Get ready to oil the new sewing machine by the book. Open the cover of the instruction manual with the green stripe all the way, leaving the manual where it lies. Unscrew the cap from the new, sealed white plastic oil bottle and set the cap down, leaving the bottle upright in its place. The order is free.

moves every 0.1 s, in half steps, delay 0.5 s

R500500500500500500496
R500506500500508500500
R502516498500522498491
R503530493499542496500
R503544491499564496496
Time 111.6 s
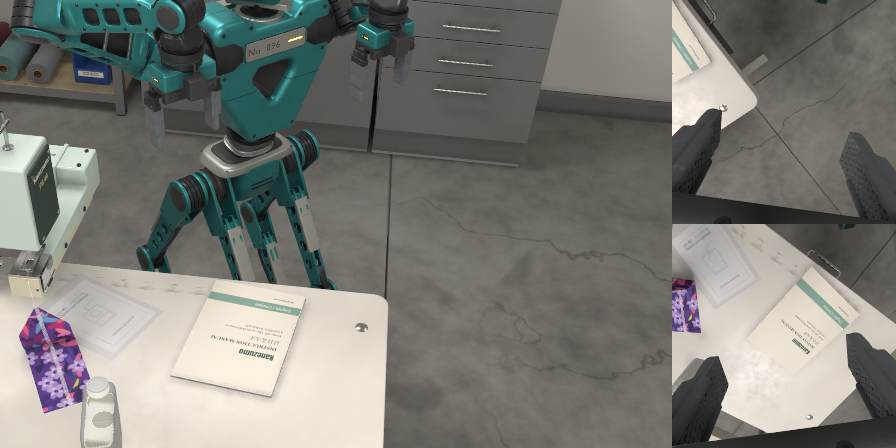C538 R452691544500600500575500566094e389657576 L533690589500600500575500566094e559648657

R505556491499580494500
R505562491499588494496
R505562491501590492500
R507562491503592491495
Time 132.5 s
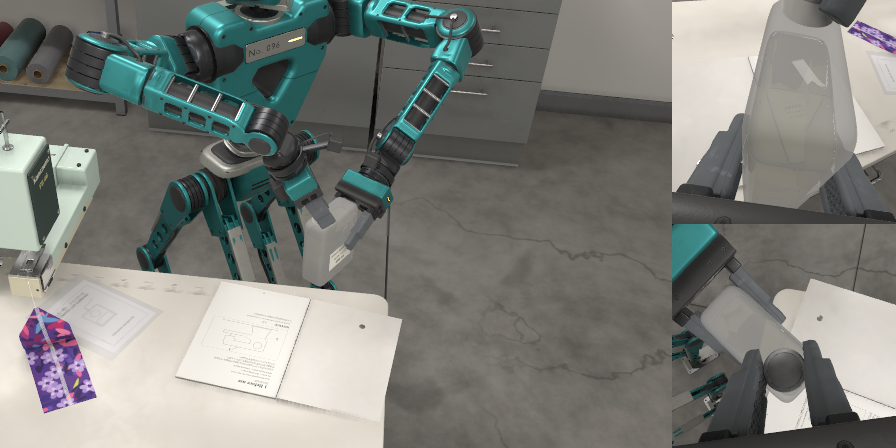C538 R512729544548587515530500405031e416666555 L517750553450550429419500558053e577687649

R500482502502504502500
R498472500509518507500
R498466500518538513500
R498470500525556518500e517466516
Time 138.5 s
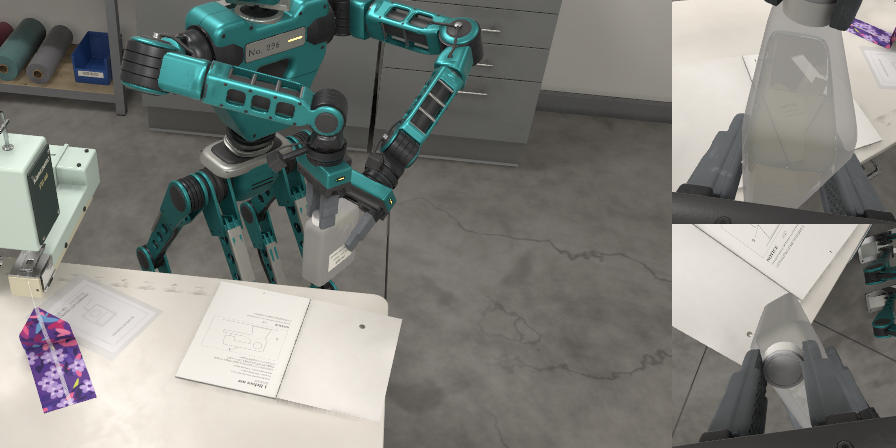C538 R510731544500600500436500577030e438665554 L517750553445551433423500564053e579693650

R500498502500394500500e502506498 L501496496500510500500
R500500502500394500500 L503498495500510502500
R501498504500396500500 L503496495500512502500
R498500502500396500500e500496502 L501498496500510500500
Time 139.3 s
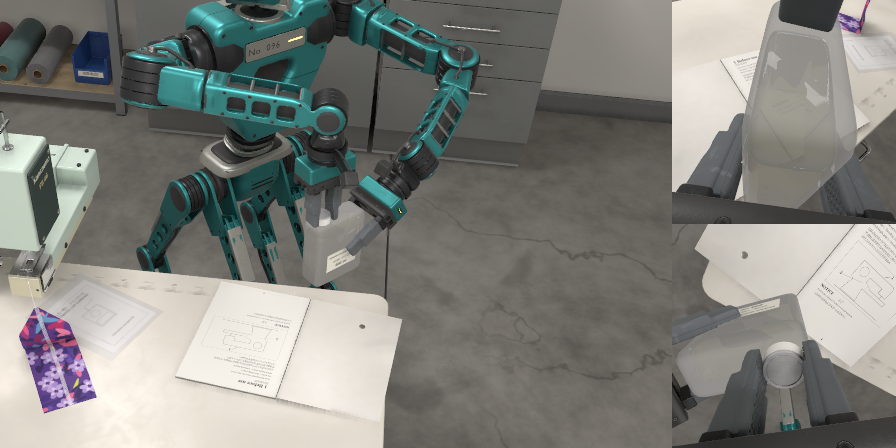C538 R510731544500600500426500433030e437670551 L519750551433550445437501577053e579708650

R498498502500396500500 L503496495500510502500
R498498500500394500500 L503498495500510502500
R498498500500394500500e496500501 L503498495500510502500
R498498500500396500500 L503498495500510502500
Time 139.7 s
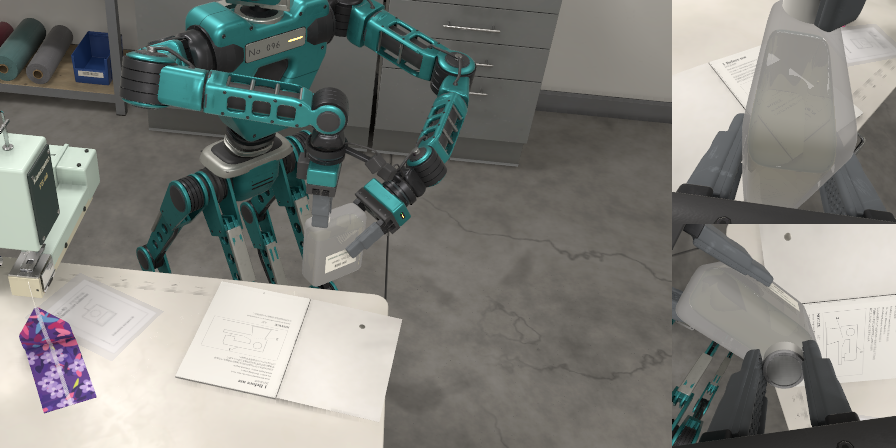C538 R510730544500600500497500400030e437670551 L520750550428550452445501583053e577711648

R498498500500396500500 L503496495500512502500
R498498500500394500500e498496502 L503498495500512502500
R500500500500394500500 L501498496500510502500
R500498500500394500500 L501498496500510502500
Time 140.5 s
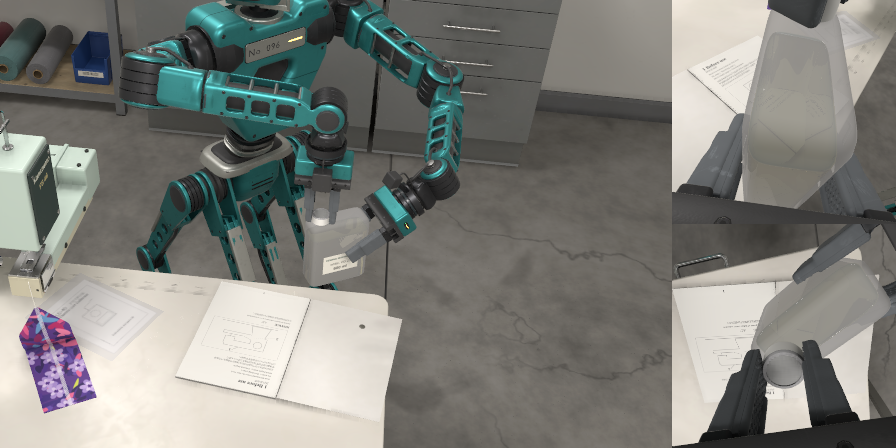C538 R510730544500600500600500501030e437670551 L521750548421551466461501592053e570713641

R500498500500438500500 L500498498500506502500
R500494500
R500492500
R500490500500500500500
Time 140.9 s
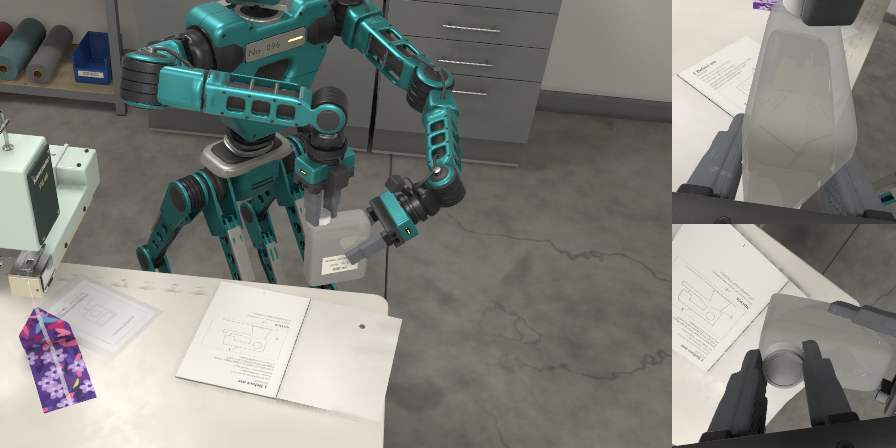C538 R510730544500600500569500573030e437670551 L521750548418550473469500595053e564713636

hold
hold
hold
hold
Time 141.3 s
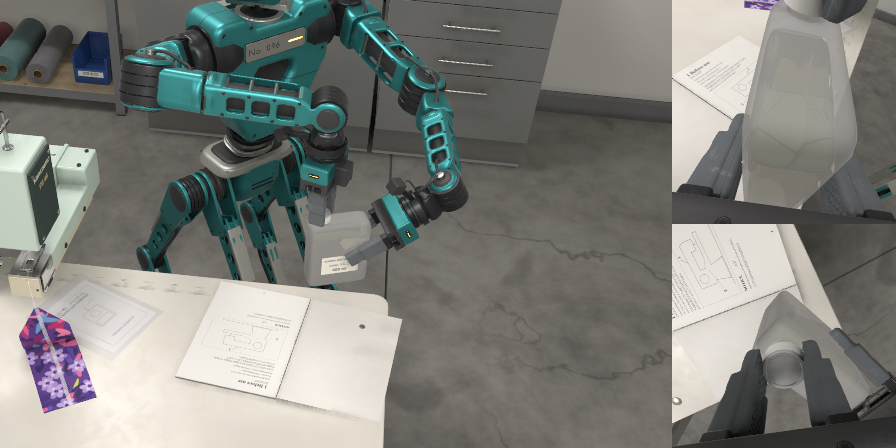C538 R510729544500600500538500593030e437671551 L521750547417550477473500596053e559713633

hold
L500494500
hold
hold
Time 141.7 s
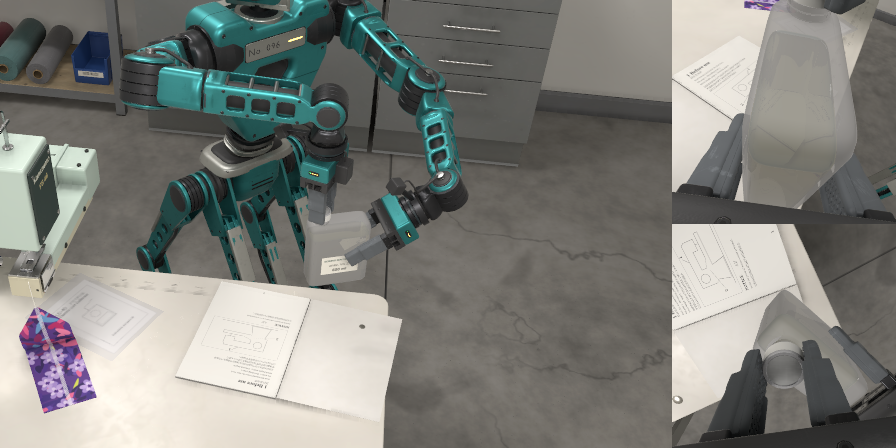C538 R510728544500600500537500593030e437671551 L521750547417550477473500596053e559713633

hold
R494492503500502500500
R486486504500508500500
R462486506500520500500e463502498
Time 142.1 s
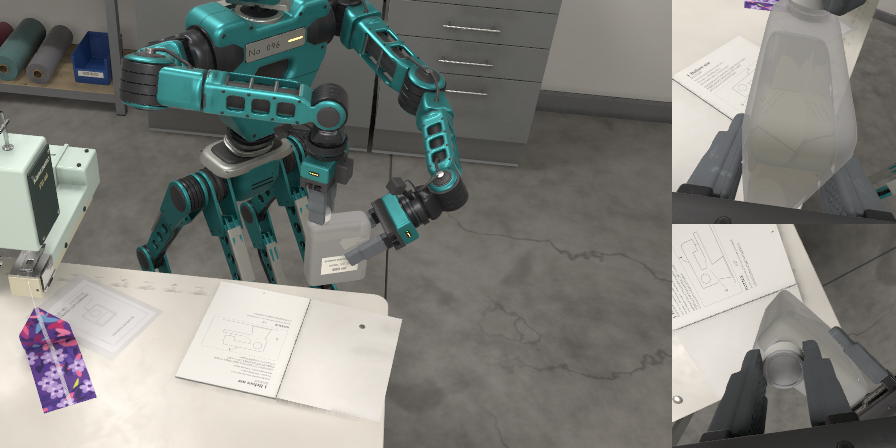C538 R510728544500600500537500593030e437671551 L521749547417550477473500596053e559713633

R438492508500532500500e439502499
R419508511500546500500e418492509
R405526513502556500500e407496515 L498498502
R403542513502558500500e408502518 L498498502498498500500
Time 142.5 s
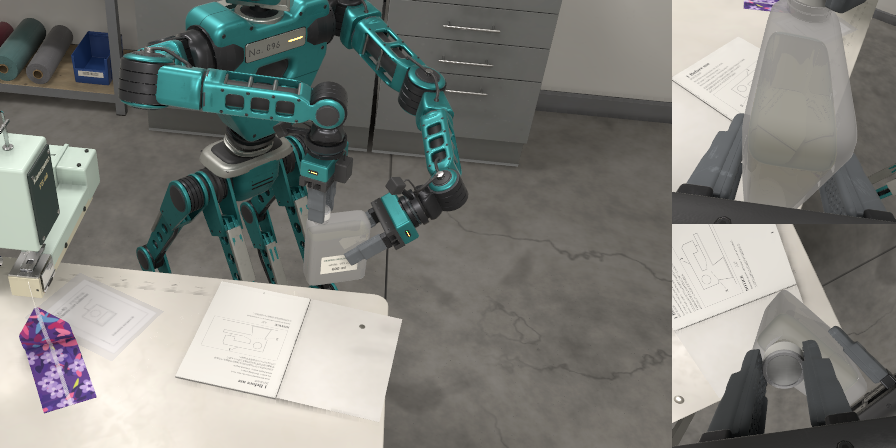C538 R509727544500600500539500592030e436670551 L521749547417550477474500596053e559713633

R407552513500558502500e411520516 L498498502500494500500
R413558514500558502500 L499498506500486500500
R415566511500558502500 L499498508500478500500
R421572510500558500500 L498498510500472502500
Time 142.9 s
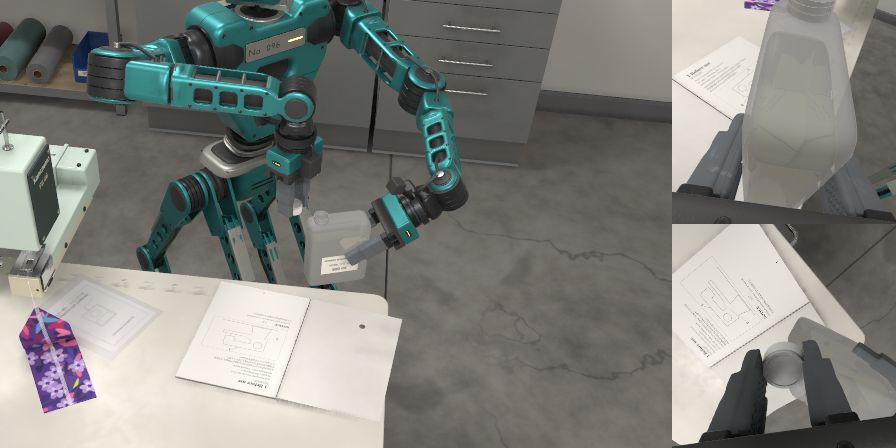C538 R495728546500600499563500577030e424670552 L521749547417550477473500596053e559713633

R427578511500560500500 L494496513498468502500
R433584511500560502500 L492496513498466500500
R437586510500558502500 L492496513500466500500
R444592507500558500500 L492496511500466502500
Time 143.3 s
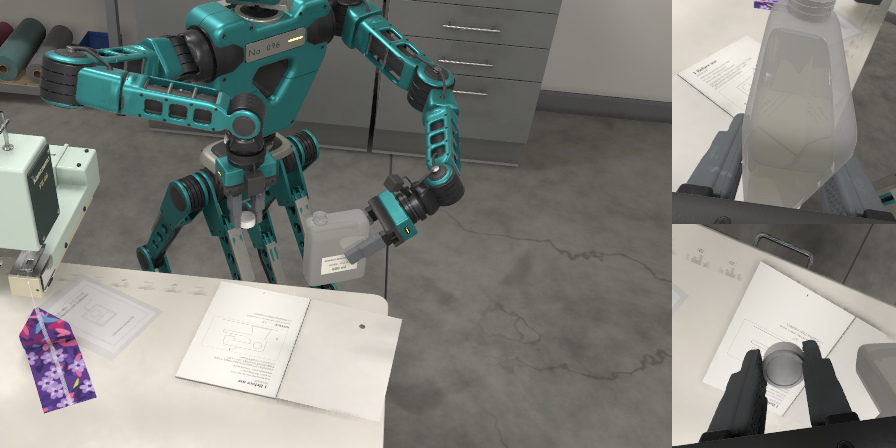C538 R474740549500600500591500542030e404674556 L521750548419551470465500594053e564713636

R456594505500556500500 L490496512498466502500
R470590505500546500500 L491496509498468500500
R480582503498536500500e511496494 L491496507500472502500
R490562502498522500500e518482485 L493496505500480502500
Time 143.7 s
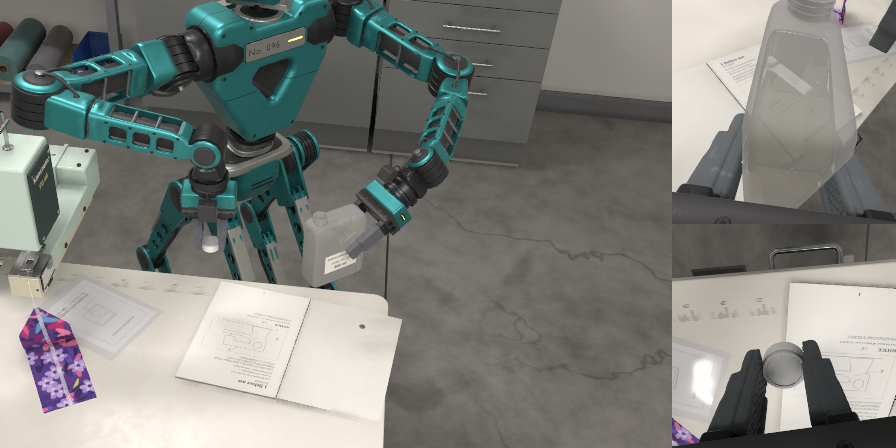C538 R458758551500600500600500498030e388688561 L519750550430551451443501582053e576712647

R498542500e524480482 L497496505498488500500
R500524500500502500500e522480484 L500496502498494500500
R500510500500502500516e511486492
Re504494497
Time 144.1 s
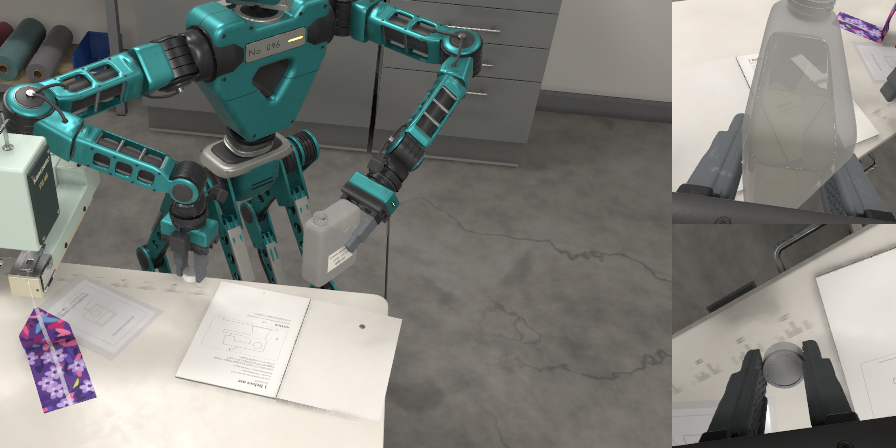C538 R450778553500600501592500460030e381698565 L517750553444551434424501565053e580700651

hold
hold
R500500500
L500498502
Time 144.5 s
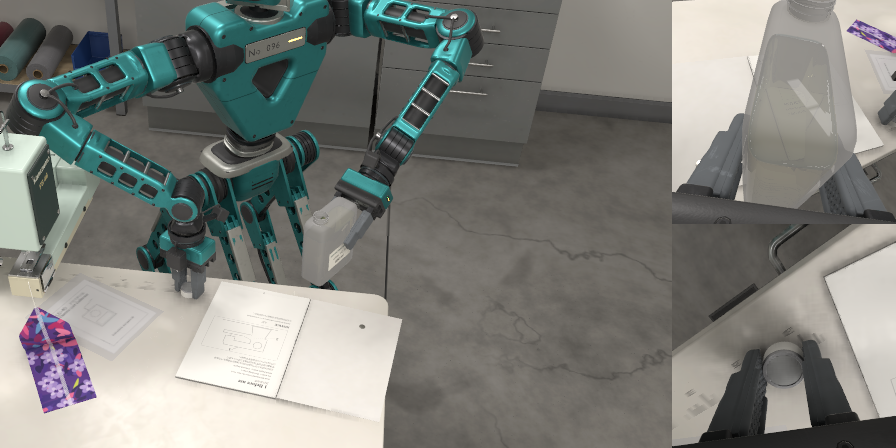C538 R449787553500600500589500454030e386694561 L517749553450551430419500558053e577688649

hold
hold
hold
R500486500500500500504
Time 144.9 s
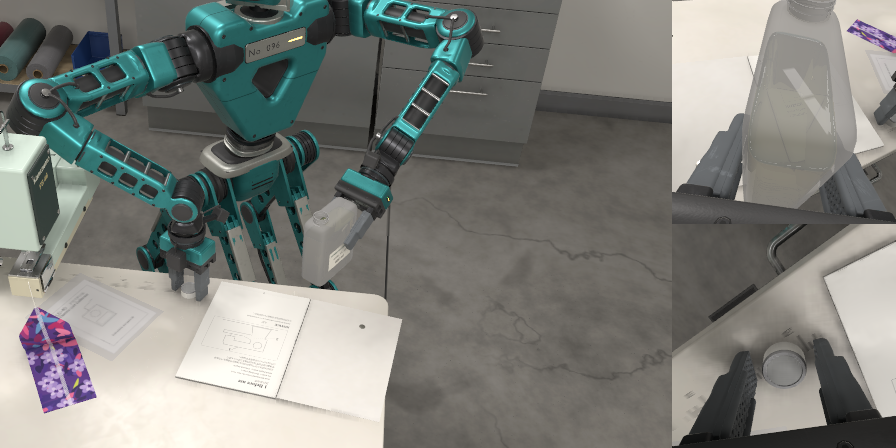C538 R449787553500600500588500453046e387693561 L517749553450551430419500558053e577688649

R502466500502500498500
R506444501501506496500
R512426498503512493500
R524414496504516489500
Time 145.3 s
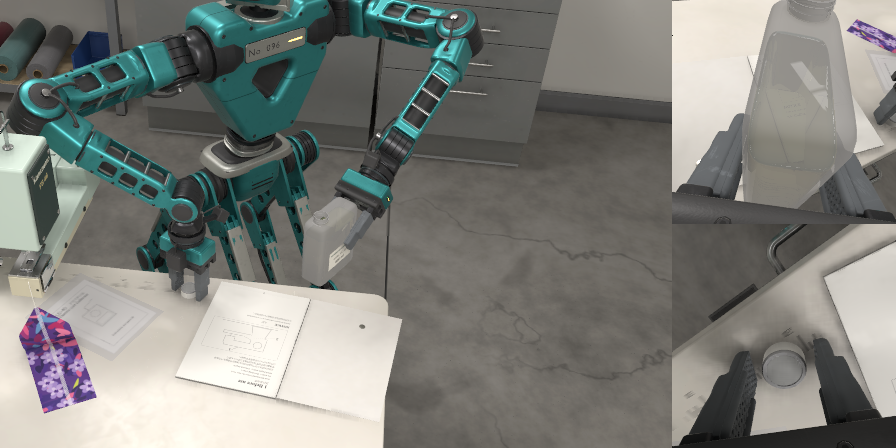C538 R449787553500600500588500453046e387693561 L517749553450551430419500558053e577688649

R534410495506522487500
R545410493508526487500
R555412489508526487500
R561416488510526484500
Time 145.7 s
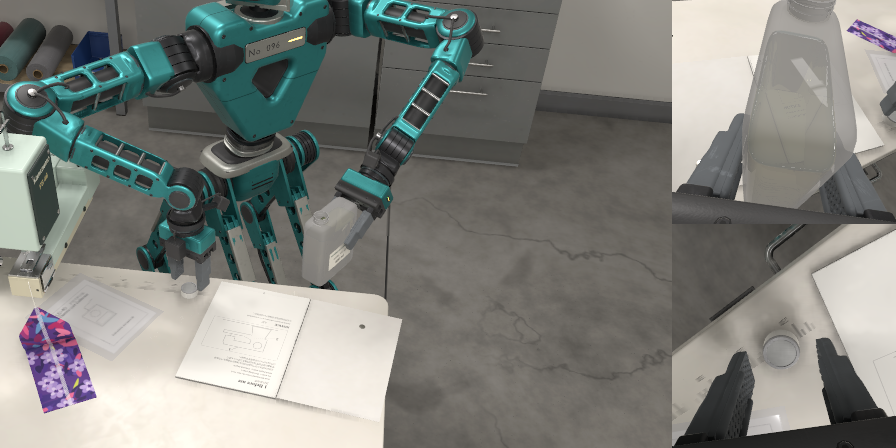C538 R450777553502600501587498451050e382697565 L517749553450551430419500558053e577688649

R565420488512526484500e532436483
R569424487512526484500
R573428489512526484500
R577430488512524486500
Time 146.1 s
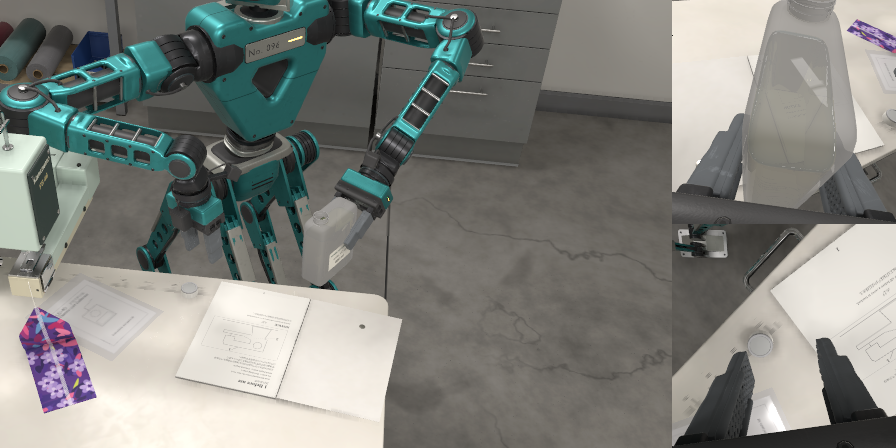C538 R459758551513599504577493436050e379699567 L517749553450551430419500558053e577688649

R579432486512524486500
R583438487514524486500
R585446489516524483500
R586464491514522486500
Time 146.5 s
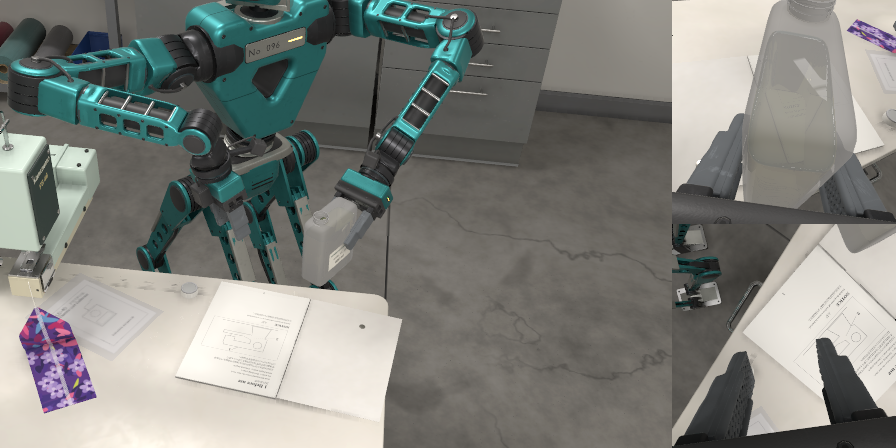C538 R473740548526596508561490422050e387683563 L517749553450551430419500558053e577688649

R582482493512520488500
R568504497511516490500
R549522500507512493500
R529530504503506495500
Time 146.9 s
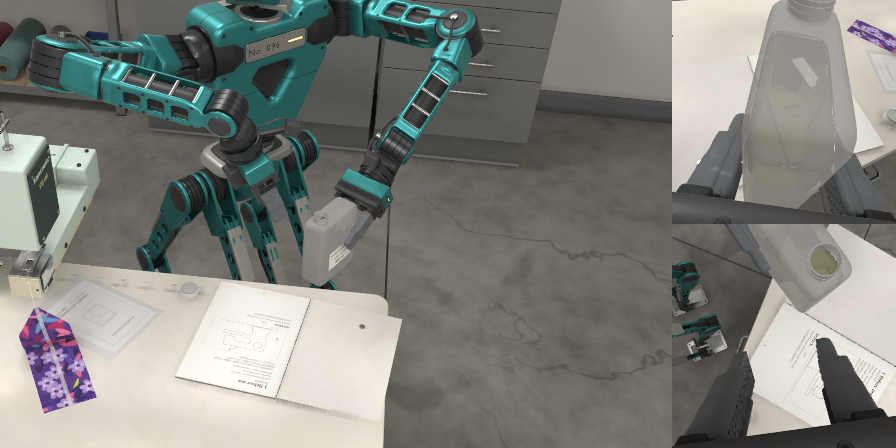C538 R491726545537592512545494411050e399670560 L517749553450551430419500558053e577688649

R517528503502502498500
R509522503
R504514501
R502506502
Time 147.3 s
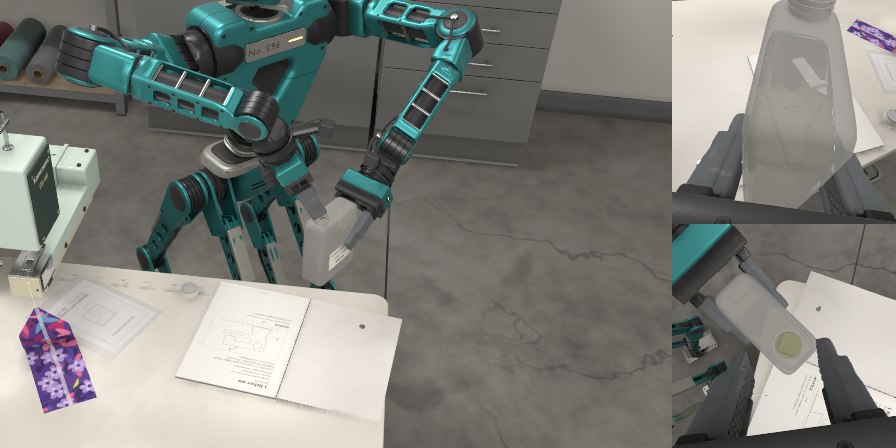C538 R508724544546587515532499405050e412665557 L517749553450551430419500558053e577688649

Re497506496
hold
hold
R500500500500500500460
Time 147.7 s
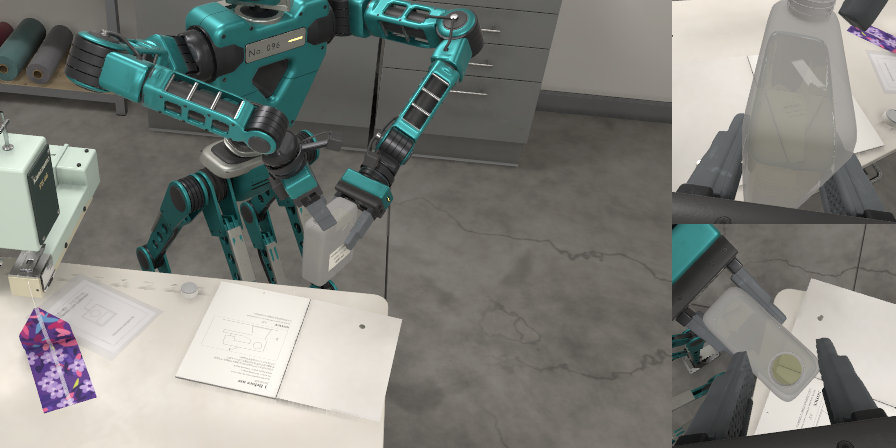C538 R512729544548587515530500405050e416666555 L517749553450551430419500558053e577688649

R500500500500500500460
R500500500500500500460
R500498500500500500460
hold
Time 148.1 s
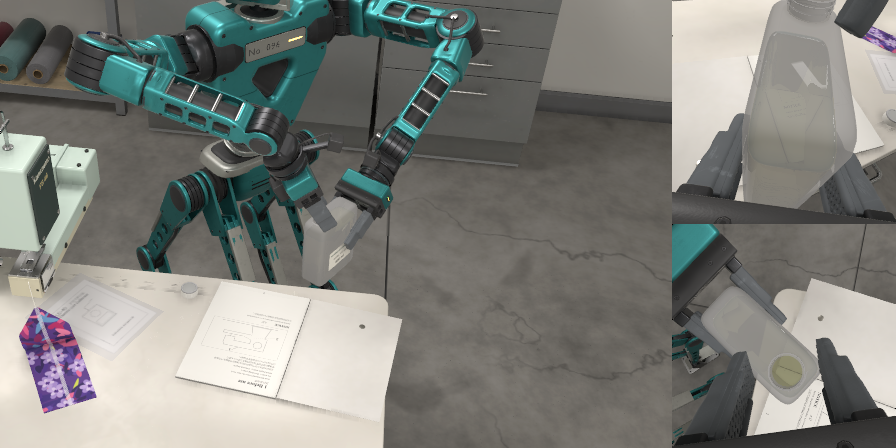C538 R512730545548587515530500405050e416667555 L517749553450551430419500558053e577688649

hold
hold
hold
L500498500500498500523
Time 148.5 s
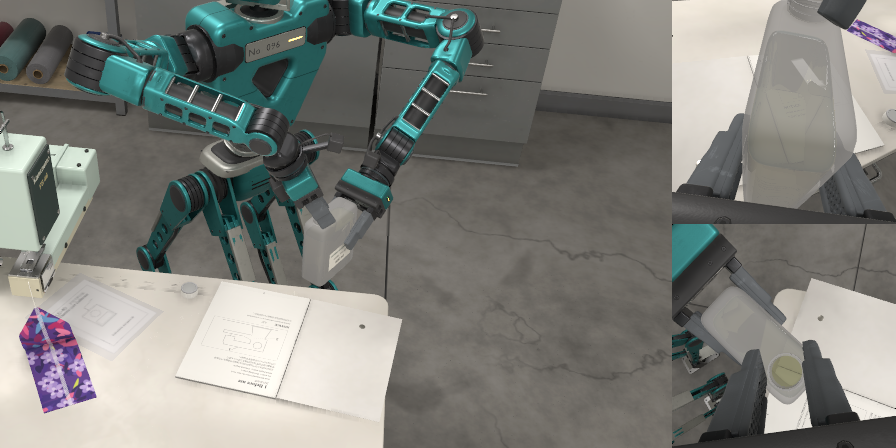C538 R512730545548587515530500405026e416667555 L517749553450551430419500558053e577688649

hold
hold
hold
hold
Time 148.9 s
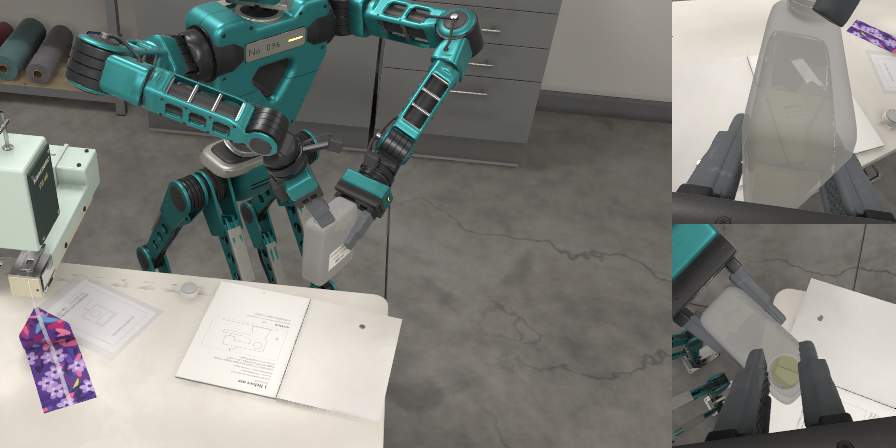C538 R512729544548587515530500405025e416667555 L517749553450551430419500558053e577688649

hold
L505498507
L513494520
L527486540
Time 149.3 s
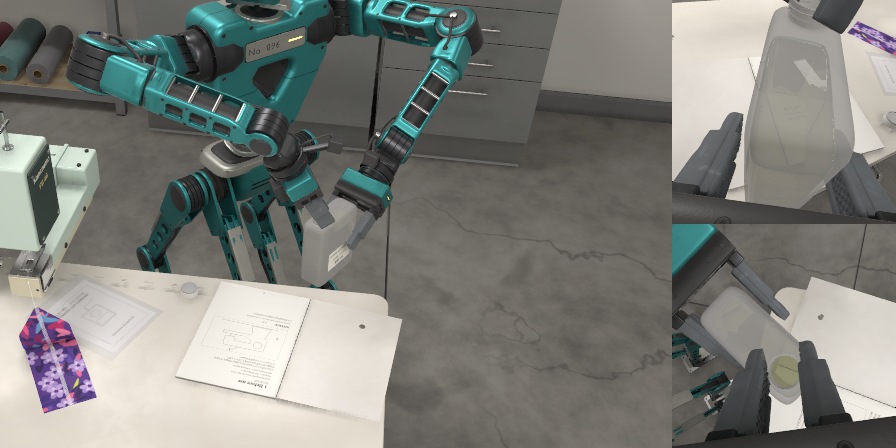C538 R512730545547587515530500405025e416667555 L517749553450550429418500558068e577687648

L542476560
R499498496500502498500 L549464569
R498498486500508498500 L547452568
R497498470500516500500 L537452557500502500500
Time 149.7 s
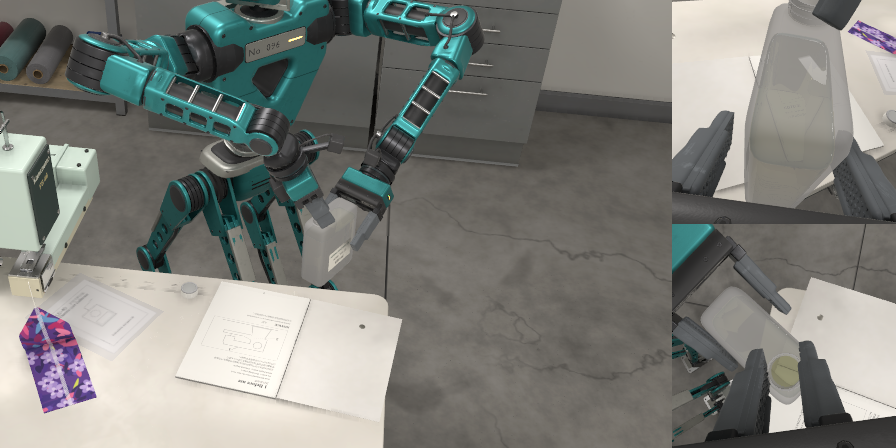C538 R512730544547587515530500405025e416666555 L518749554450550429418500558076e577686649

R495498452502524500500 L524464539
R492498438502530500500 L514480522
R487500429500534500500 L505492507
R485500428500536500500
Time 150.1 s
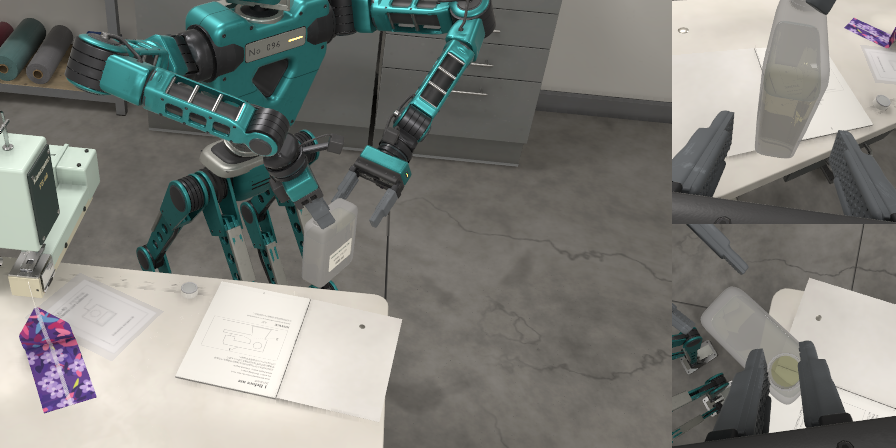C538 R512730544548587514529499404025e416667555 L527742567451550429418500557076e584683662

R483500430500536498500 L500500500
R479502430500536498500
R473502431500536500500
R471502432500536500500
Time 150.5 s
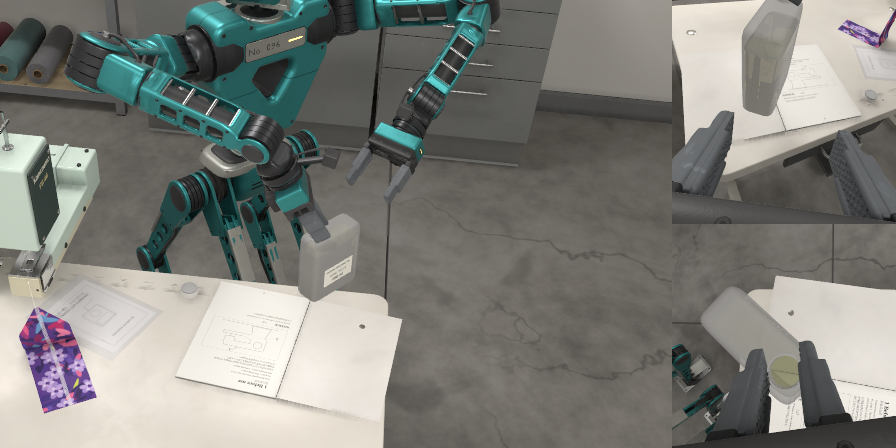C538 R510730532549587504509500400025e416666555 L532735575450550430419500558076e589681675

R469504434500536498500
R467504434500536498500
R465504435500536500500e502504498
R464504437500536500500e504504497
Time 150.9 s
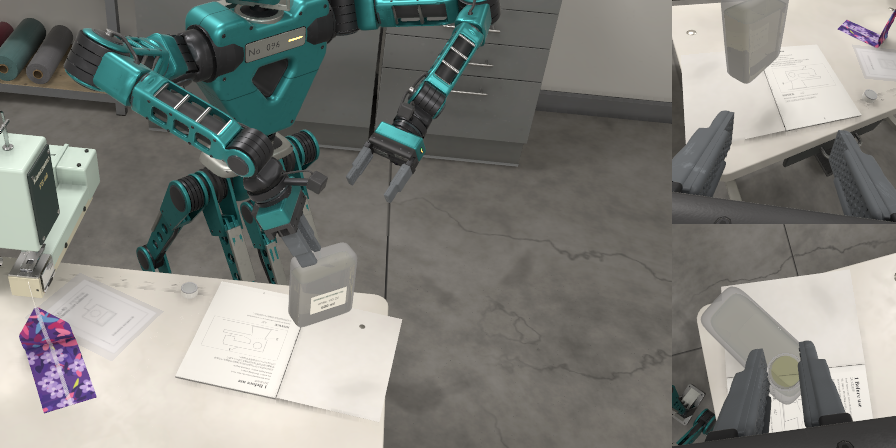C538 R506731516549587490481500402025e416665555 L532735575450550430419500558076e589682676

R460506437500536498500
R458504440500536498500
R457506442500536500500
R455506442500536500500
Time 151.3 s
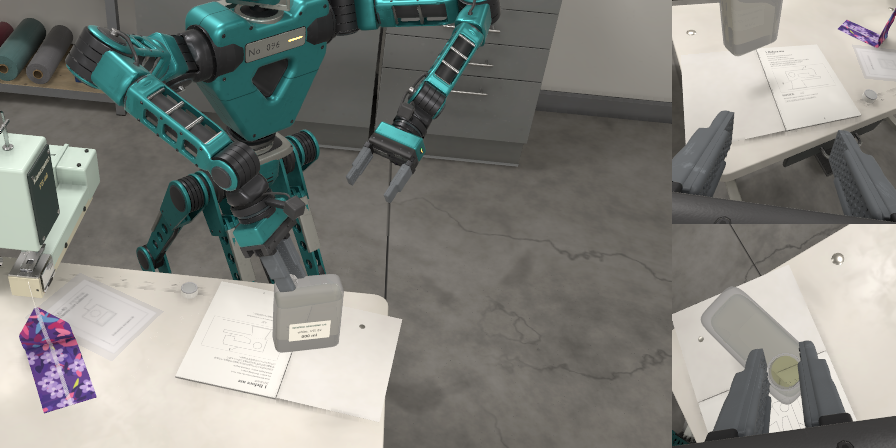C538 R499733501544587477455499411025e417664556 L532735575450550430419500558076e589682676

R453508445500536498500
R451508447500536498500
R450506449500536498500
R448506450500536500500
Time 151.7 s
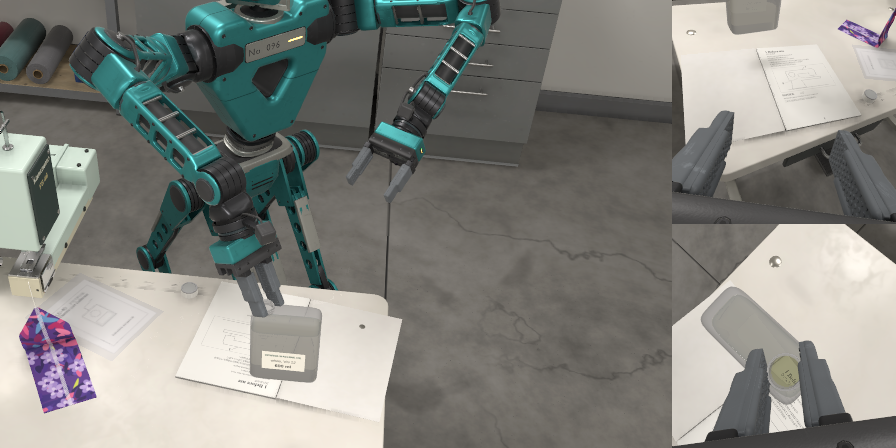C538 R490735487536587466432499427025e419665555 L532735575450550430419500558076e589682676

R446508452500536500500
R444508454498536498500
R441508457498536498500
R439508461500536500500
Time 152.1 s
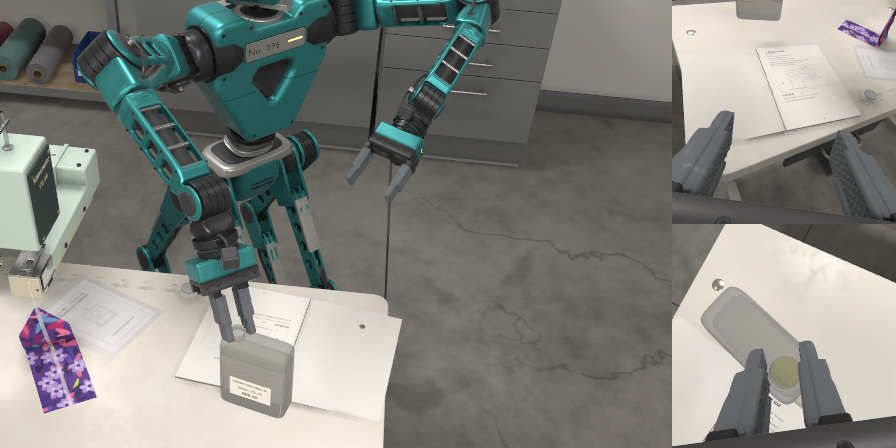C538 R479737475525587457414500449025e422665554 L532735575450550430419500558076e589682676

R438510465500536500500
R437510469498536500500
R431510474498536500500
R430510483498536500500
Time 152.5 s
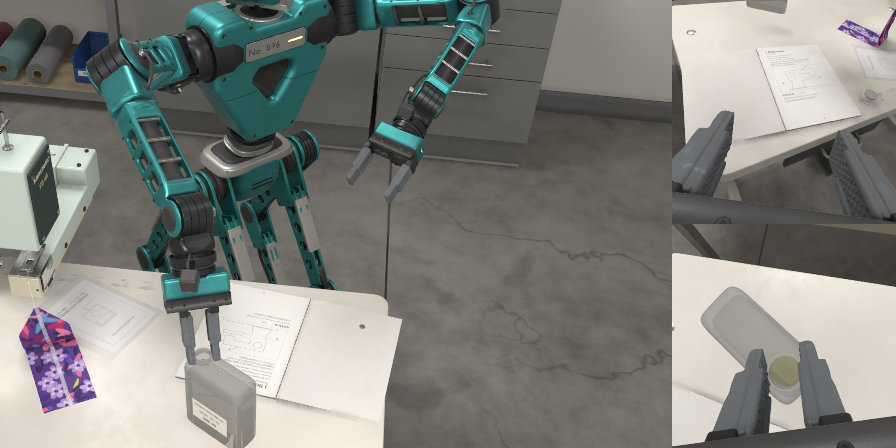C538 R466740464512587452403500475025e426668552 L532735575450550430419500558076e589682676

R429510489498536498500
R429510499500536498500
R431508511500534500500
R442512519498530500500
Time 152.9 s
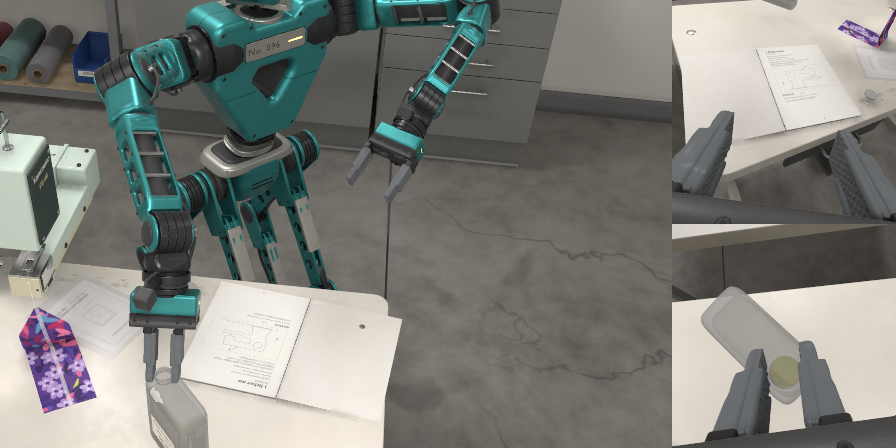C538 R452743457498587451400499503025e429672550 L532735575450550430419500558076e589682676

R457516521498524500500
R472522516500516500500
R487520508500508500500
R497516505
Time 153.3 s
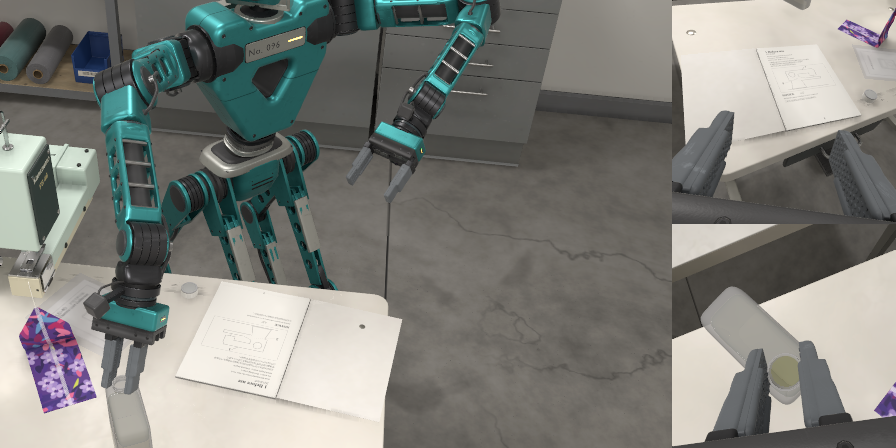C538 R436746456485587453405500530025e428675549 L532735575450550430419500558076e589682676

R500510502
hold
hold
hold
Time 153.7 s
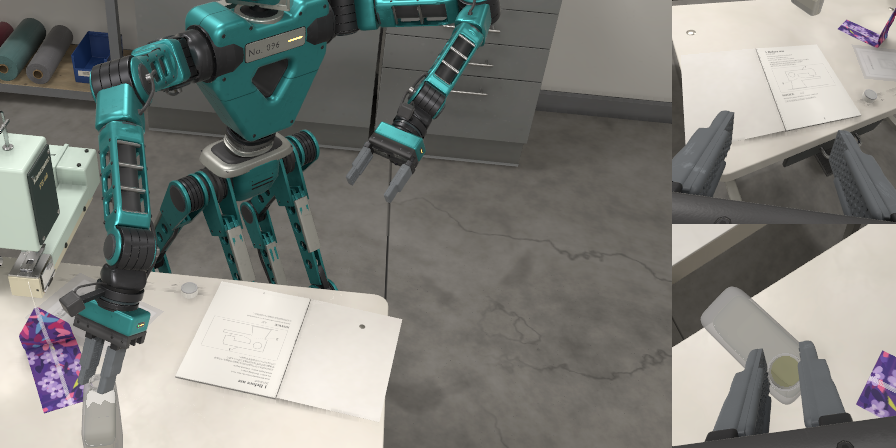C538 R428750459477587456411500545025e426673550 L532735575450550430419500558076e589682676

hold
R500504502
L500502500
hold
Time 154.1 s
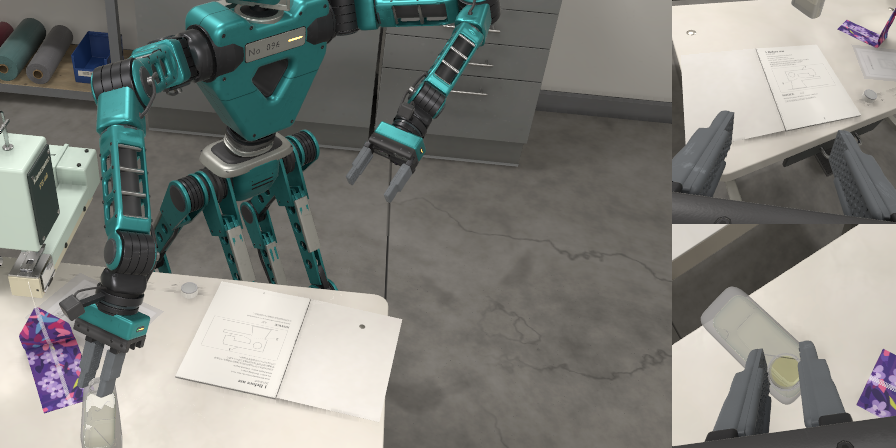C538 R428752459477587456411500545025e427674550 L532735575450550430419500558076e589682676

hold
hold
R500500500
hold
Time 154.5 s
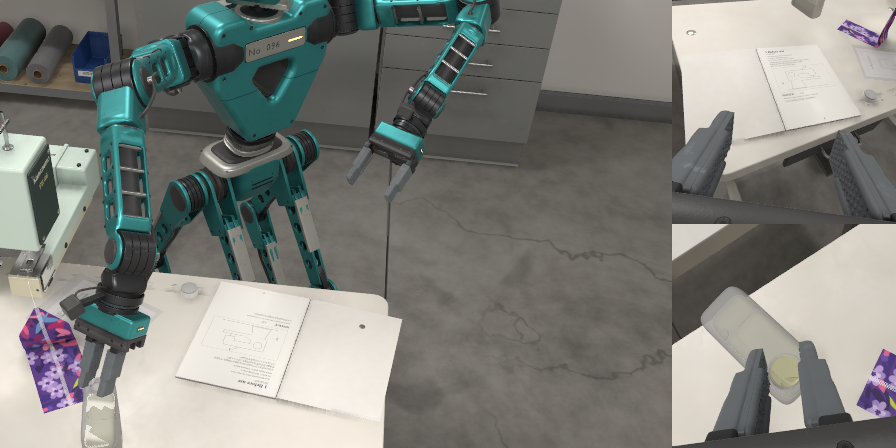C538 R428752460477587455411500545025e427674550 L532735575450550430419500558076e589682676

hold
hold
R500500500500500500523
hold
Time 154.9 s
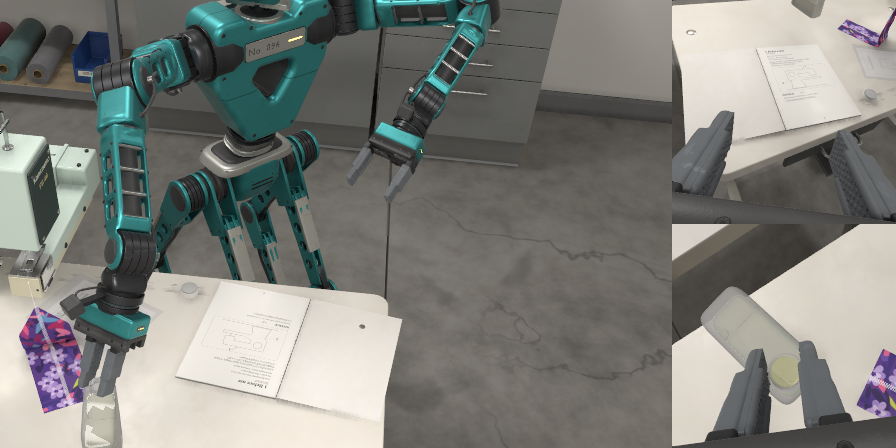C538 R428752460477587456411500545025e427674550 L532736575450550430419500558076e589682676

hold
hold
hold
hold
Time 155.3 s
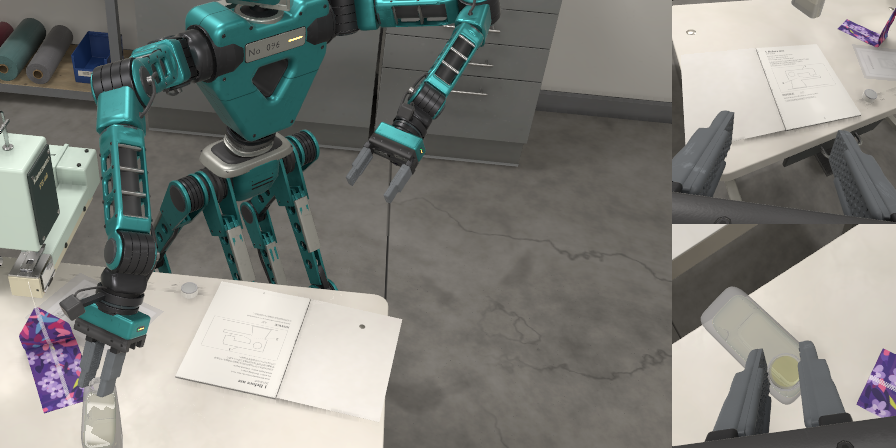C538 R428752460477587456411500545025e427674550 L532736575450550430419500558076e589682676

R503500506
R509498519e493482507
R518490538e484464517
R530478560500502500500e474448526 L500500500
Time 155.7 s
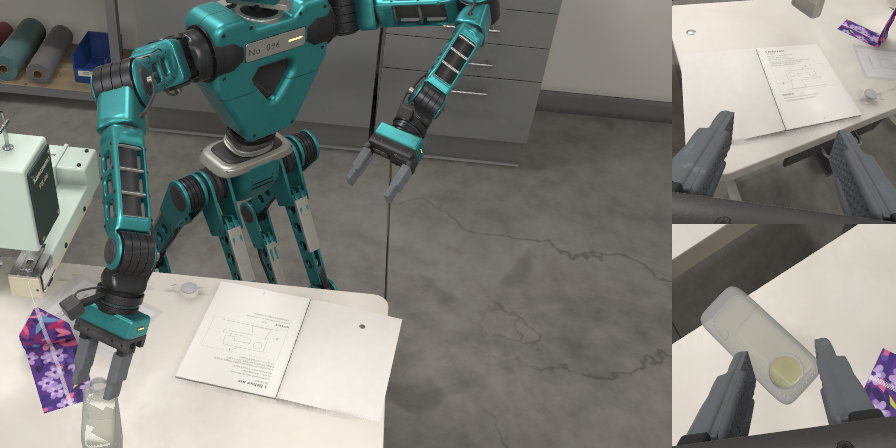C538 R428752460477587456411500545048e427674550 L532736575450550430419500558076e589682676

R536464575e465444532
R536454575e455450535
R533454566e452466532
R523462545e461484520
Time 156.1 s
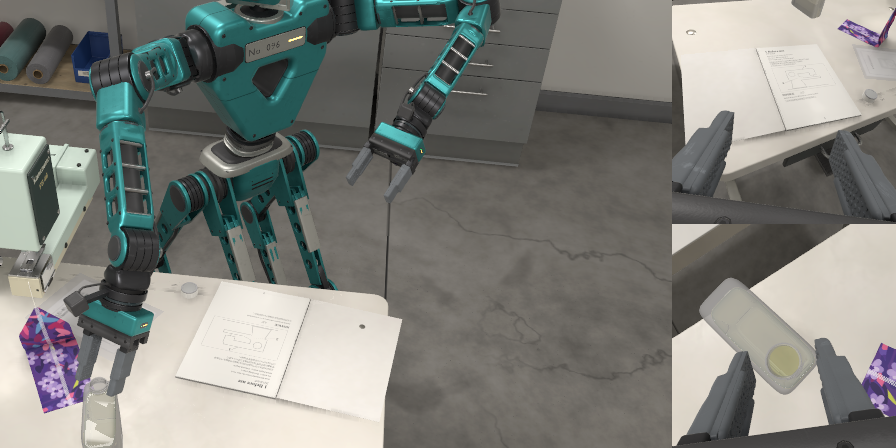C538 R429752463477587456411500545048e426672550 L532736575450550430419500558076e589682676

R512474526e474494512
R506490511e486500504
R503498504500500500500
hold
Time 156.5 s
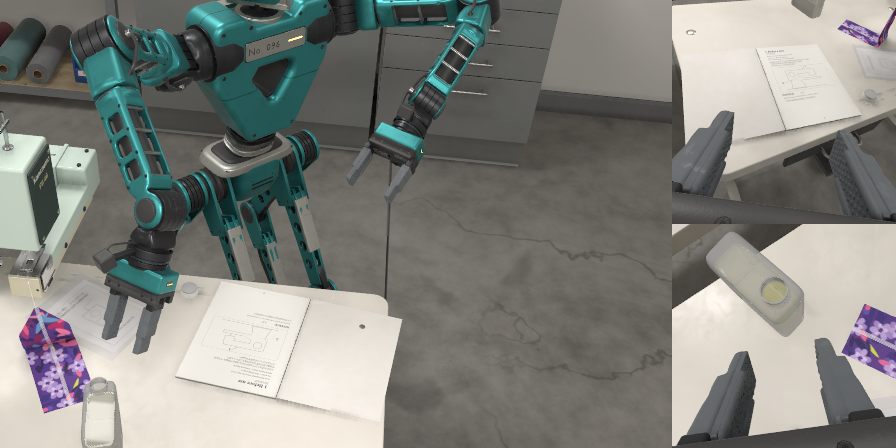C538 R437743478477586455411500546048e419661557 L532736575450550430419500558076e589682676

hold
hold
hold
R500500498
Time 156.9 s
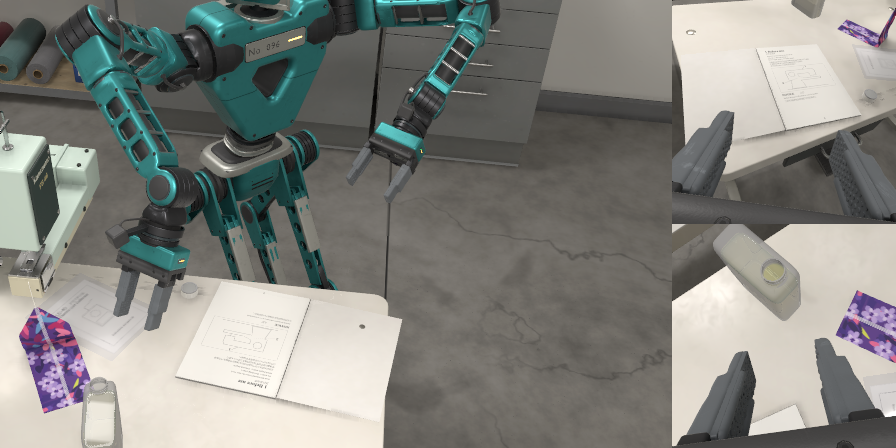C538 R440739483477587456411500546048e413658560 L532736575450550430419500558076e589682676

hold
hold
hold
hold
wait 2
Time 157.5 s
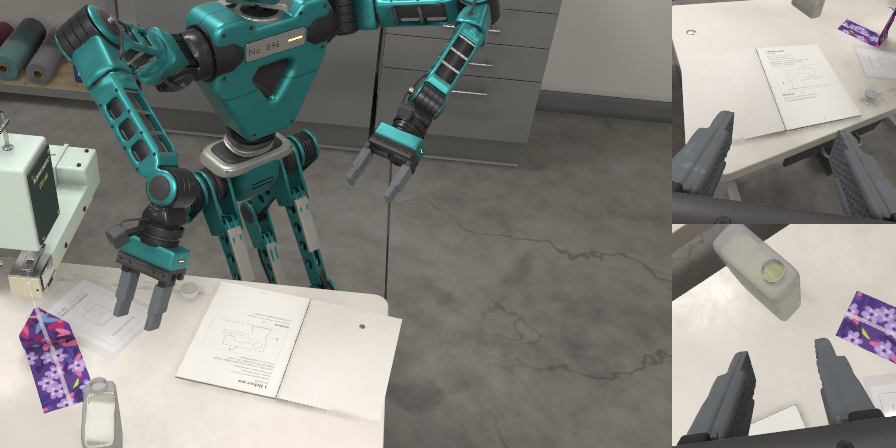C538 R439739483477587456411500546048e413658560 L532736575450550430419500558076e589682676

hold
hold
hold
hold
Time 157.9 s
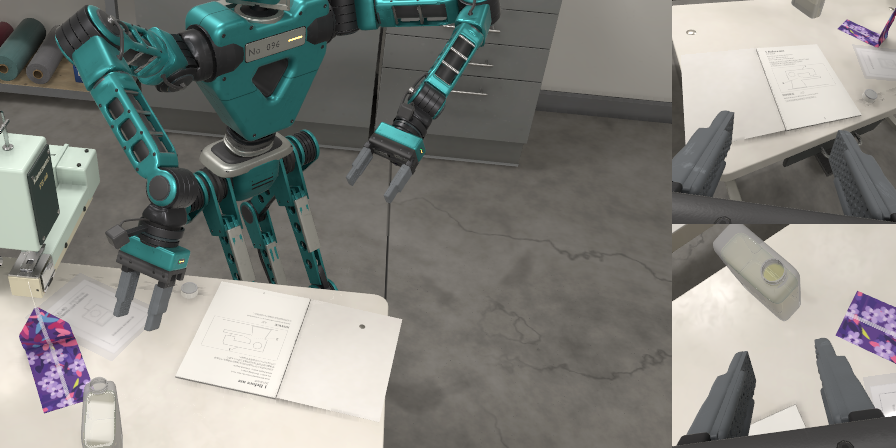C538 R439739483477587456411500546048e413658560 L532736575450550430419500558076e589682676

hold
hold
hold
hold
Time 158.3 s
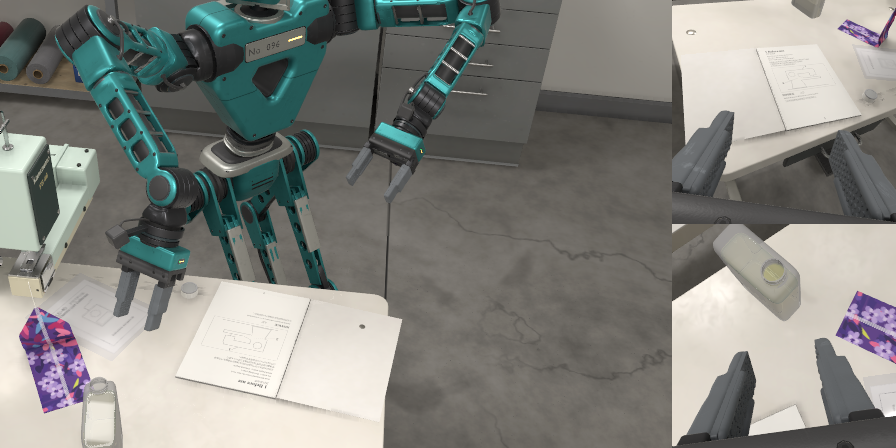C538 R439739483477587456411500546048e413658560 L532736575450550430419500558076e589682676

done
